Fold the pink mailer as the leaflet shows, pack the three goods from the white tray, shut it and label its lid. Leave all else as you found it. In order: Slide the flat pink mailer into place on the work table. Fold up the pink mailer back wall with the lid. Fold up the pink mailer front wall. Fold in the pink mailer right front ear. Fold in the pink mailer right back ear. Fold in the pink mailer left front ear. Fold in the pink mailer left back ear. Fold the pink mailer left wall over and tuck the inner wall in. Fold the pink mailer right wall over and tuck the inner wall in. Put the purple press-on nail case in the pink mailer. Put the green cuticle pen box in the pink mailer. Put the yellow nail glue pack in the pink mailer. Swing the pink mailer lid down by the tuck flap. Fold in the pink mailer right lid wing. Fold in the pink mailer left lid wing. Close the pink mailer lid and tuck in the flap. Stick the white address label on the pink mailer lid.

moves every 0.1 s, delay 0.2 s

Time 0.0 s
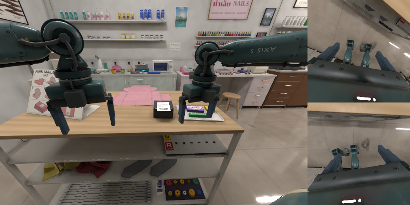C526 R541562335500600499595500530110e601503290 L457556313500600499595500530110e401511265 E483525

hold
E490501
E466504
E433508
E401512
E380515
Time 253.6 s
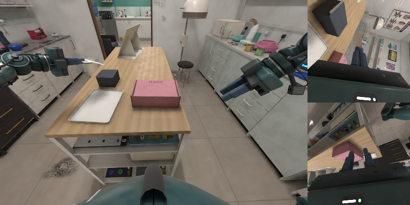C542 R562564325445582518469500405030e633536255 L416555385558524578514403519000e376552269 E500541

hold
hold
hold
hold
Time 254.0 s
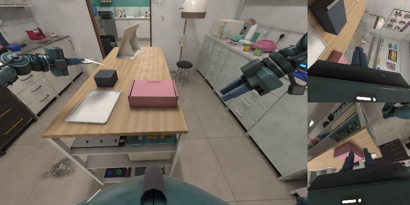C542 R562564325445582518469500405030e634536255 L416555385558524578514403519000e376552269 E500541

hold
hold
R493502513 L513499496500498500500
R486503525 L525499492500495500500
R484505530 L529499492500494500500
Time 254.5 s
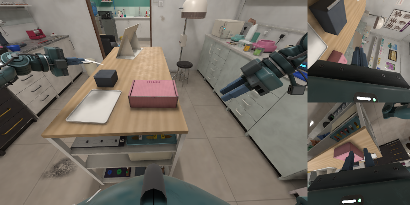C542 R562564325445582518469500405030e634536255 L416555385558524578514403519000e376552269 E500541

R484504530 L529499492500494500500
R485504528 L528499491500494500500
R486503526 L527499491500495500500
R487503524 L525499492500496500500
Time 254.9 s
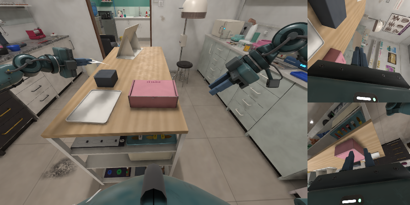C542 R555566337445582517469499405030e629533267 L428555382551524583513403520000e375547266 E500541

R488503523 L524500493499496500500
R487503524500501500500e485494519 L524500493499496499500e505513507
R483504531 L531500491500494499500
R478505540 L539500488500492500500
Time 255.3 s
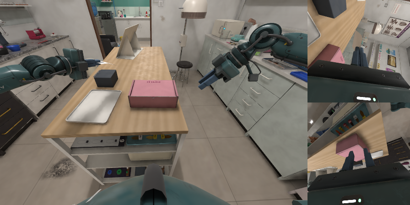C542 R549567348445582517469500405030e622531278 L439555378545525586512403522000e375544267 E500541

R476507545 L544498487500491500500
R476507545501501500500 L545498486500491500500
R478506540 L545498486500491500500
R483504533 L545498486500491500500
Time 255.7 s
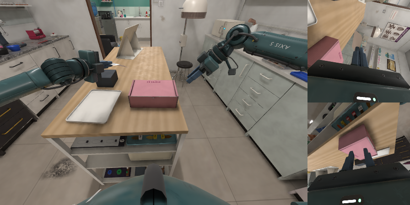C542 R540569365446582517468499405030e610530291 L455555373536525590509403523000e380551275 E500541

R490502520 L546498485500491500500
L546499485500491500500e539484537
L545498485501491500500e541461535
L544498485501490500500e549466533
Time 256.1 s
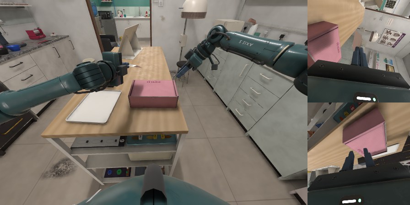C542 R533571379446582518468500405030e596532301 L476554366523524594506403524000e394556291 E500541

Re501499499 L545500485500490500500e557479529
R500501500 L545501486499491500500e560478523
L536511498499493500500e549477514
L525523512500495500500e537479507
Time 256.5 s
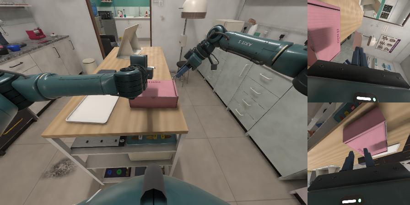C542 R533571379446582519468500405030e596532301 L496553360509523597502403523000e416543305 E500541

L513529521e525485503
L504525521e511487500
L500516513e506494500
L500506505e501499500
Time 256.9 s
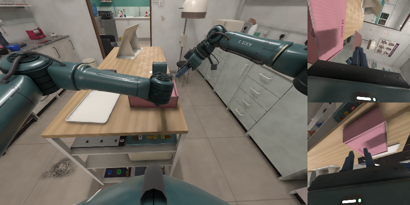C542 R533572379446582519468500405030e596532301 L507561363501524597500403524000e433534310 E500541

Le501500500
hold
hold
hold
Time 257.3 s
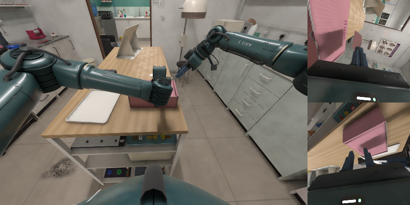C542 R533572379446582519468500405030e596532301 L508566367502524597500403524000e435532310 E500541

hold
R500499501
hold
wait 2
L499507500e504497500
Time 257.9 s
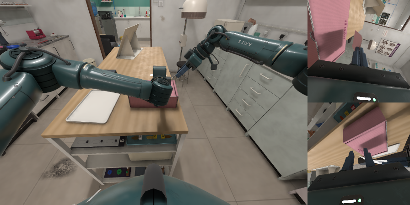C542 R533571379446582519468500405030e596532301 L508566367502524597500403524000e435532310 E500541

R498501500 L499515500e508495500
R489505501 L500522499e510495500
R478509502 L500525498e511496500
R467512503 L500525496e512499501
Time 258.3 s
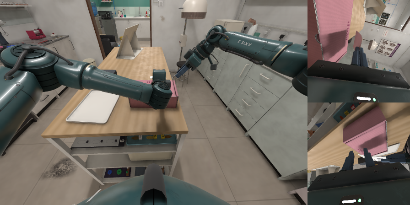C542 R532572379446582519467500405030e595531302 L508570367502524597500403524000e436531310 E500541

R461515504 L500522494e512499501
R460516504 L500517495e509502501
R463517504 L499511497e504505501
R473518503 L500506498e502502500
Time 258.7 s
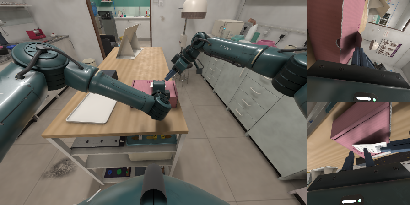C542 R517578381446582518468500405030e587533305 L508581365502524597500403524000e441530310 E500541

R486517502 L500502499500500500500
R496515500
R499511500
R500509500
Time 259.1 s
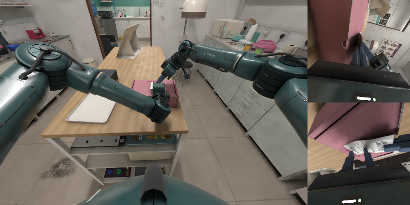C542 R507584382446582519468500405030e579536309 L507583364502524597500403524000e442531310 E500541

R500508500
hold
hold
L500498499501500500515
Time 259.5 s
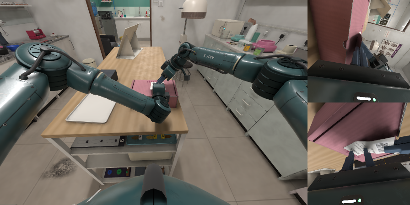C542 R507585382445581519468500405030e579538309 L507583364502525597500403525000e442531310 E500541

hold
L500497499
L500500498
L500500489
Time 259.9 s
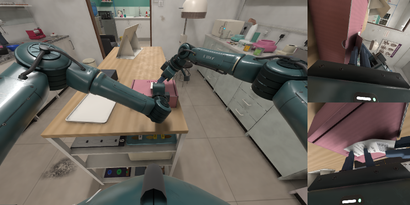C542 R507586382445582519468500405030e579538309 L507582364502524597500403524013e442531310 E500541

L498499478499501501508
L490495476496505504500
L481492480493508507509
L475491486492510509500
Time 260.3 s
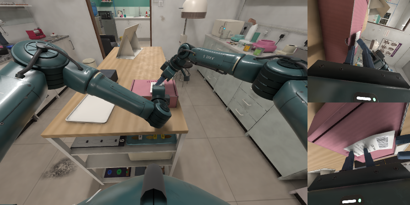C542 R507586382445582519467501405030e579538309 L507581357503525597502403525023e441530310 E500541

L474491491491511510509
L474491493490512510500
R500502498 L474491493490512510509e459474475
R500495491 L473491493490512510500e461474471
